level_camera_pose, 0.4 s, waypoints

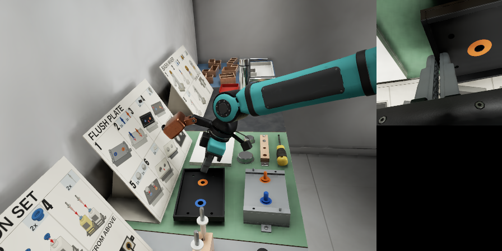R -1 511 708, -40 91 5, -12 1 -99, 4. Camera 552, -5 45 89, 99 10 0
R500628427460591505488501401004

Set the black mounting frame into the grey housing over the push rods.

R517612424459591506485499401000
